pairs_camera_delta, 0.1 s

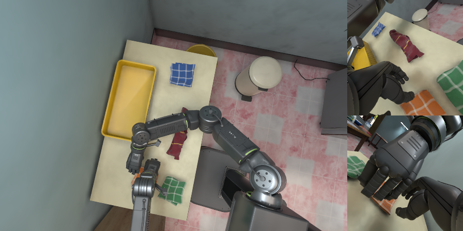R -162 235 896, -9 44 90, -25 86 -45, 29, tips 13 18 104, 17 60 105, 4 60 105, -11 60 103, -23 61 92. L -86 256 894, -10 43 90, -25 86 -44, 28, tips 13 -19 105, 18 -60 105, 3 -60 105, -10 -60 102, -23 -61 92. Base. Camera 995, 0 -8 -100

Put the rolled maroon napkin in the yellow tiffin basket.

R: position x=+0 y=+1 z=+0 thumb thumb_x=+0 thumb_y=+0 thumb_z=+0 index index_x=+0 index_y=+1 index_z=-1 middle middle_x=+0 middle_y=+1 middle_z=+0 ring ring_x=+0 ring_y=+0 ring_z=+0 little little_x=+0 little_y=+0 little_z=+0 | L: position x=+0 y=+1 z=+0 grip=+1 thumb thumb_x=+0 thumb_y=+0 thumb_z=+0 index index_x=+0 index_y=+0 index_z=+0 ring ring_x=+0 ring_y=+0 ring_z=+0 little little_x=+0 little_y=+1 little_z=+0 | base forward=+0 left=-5 turn_left=+0.0
